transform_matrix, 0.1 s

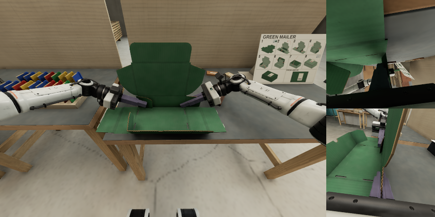R 574 -105 800, 0 87 -50, 100 -1 -1, 2. L 555 92 821, 0 -93 -38, 100 0 0, 0. Base. Head 0 44. Camera 152 0 1180, 72 0 -70, -1 -100 0
right matrix: 0.009 1.000 0.002 0.574 0.496 -0.006 0.868 -0.105 0.868 -0.007 -0.496 0.800; gripper: 0.002
left matrix: 0.003 1.000 0.001 0.555 0.377 0.000 -0.926 0.092 -0.926 0.004 -0.377 0.821; gripper: 0.000
base: 0.000 0.000 0.000
head: -0.006 0.769

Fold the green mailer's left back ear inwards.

right matrix: 0.003 1.000 0.005 0.575 0.499 -0.006 0.867 -0.105 0.867 0.000 -0.499 0.798; gripper: 0.000
left matrix: 0.006 1.000 -0.003 0.560 0.377 -0.005 -0.926 0.090 -0.926 0.005 -0.377 0.821
